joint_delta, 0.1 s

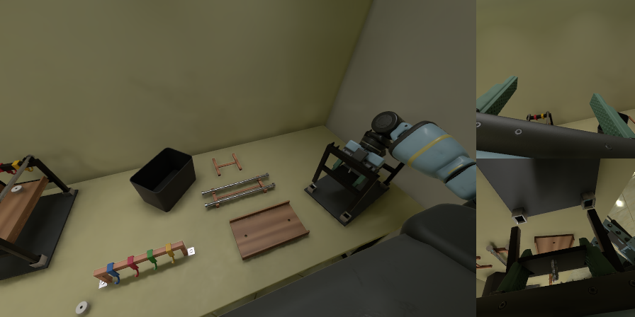R joints 53 64 -29 68 100 -100 -110, 427 -504 140, -12 55 -83, -97 -23 -1, 70. L joints 92 112 -34 137 -108 36 27, 405 401 619, 99 -12 -7, -14 -92 -37, 110. Torso joints 457. Base. Head -20 44. Camera 160 -28 637, 68 -25 -70, -34 -94 0

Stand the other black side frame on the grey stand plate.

R498494497481498497485490 L500501499500500499500500 B500500500
